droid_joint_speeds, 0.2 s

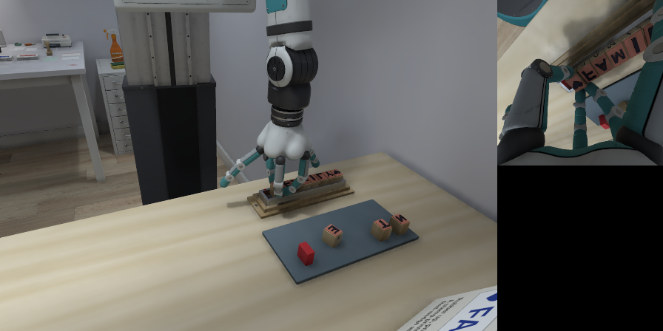R joints -25 58 108 0 13 16, 478 195 51, 1 0 -100, 99 16 1, 23, tips 0 -29 146, 111 -36 130, 9 12 147, -8 12 147, -111 -36 130. Torso joints 868. Camera 995 -22 441, -82 23 -52, 25 97 4

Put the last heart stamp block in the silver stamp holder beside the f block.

[-0.02, 0.05, -0.03, 0.00, -0.02, 0.02, 0.95, 0.000, 0.000, 0.000, 0.000, 0.000, 0.000, 0.000, 0.000, 0.000, 0.000, 0.000, 0.000, 0.000, 0.000, 0.000, 0.000]
